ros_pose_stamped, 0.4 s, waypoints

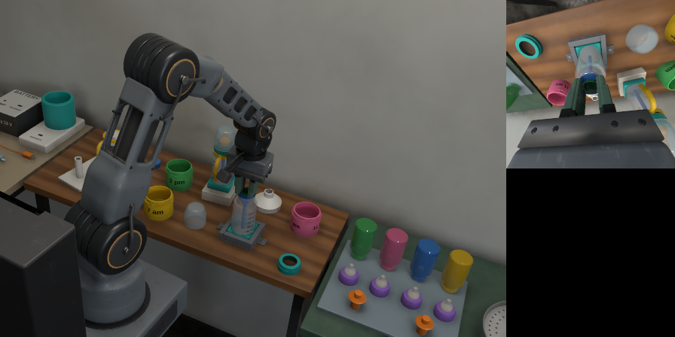R 458 -84 151, 2 2 -100, -7 100 2, 22. Base. Camera -538 -544 980, 75 34 -58, 47 -88 9
pose: {position: {x: 0.4582, y: -0.0837, z: 0.1506}, orientation: {x: -0.037, y: 0.999, z: 0.010, w: 0.011}}
gripper: {position: 0.0217}
base: {forward: 0.0000, left: 0.0000, turn_left: 0.000}

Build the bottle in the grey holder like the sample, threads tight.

pose: {position: {x: 0.4582, y: -0.0832, z: 0.1601}, orientation: {x: -0.037, y: 0.999, z: 0.010, w: 0.011}}
gripper: {position: 0.0260}
base: {forward: 0.0001, left: 0.0000, turn_left: 0.000}
